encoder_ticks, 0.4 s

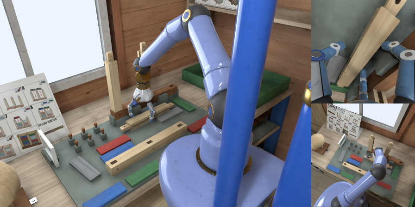R joints 32 57 33 93 -43 42 21, 570 -79 833, 4 0 -100, 100 1 4, 90, tips 0 -52 147, 46 27 147, -47 27 147. Torso joints 580. Base. Camera -272 500 1519, 67 -52 -53, -63 -78 -3
2411,2693,2426,3101,1560,2522,2285,90,0,-52,147,46,27,147,-47,27,147,580,0,0,2048

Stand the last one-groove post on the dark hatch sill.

2406,2702,2429,3079,1571,2552,2279,74,0,-46,147,38,22,147,-38,22,147,580,0,0,2048
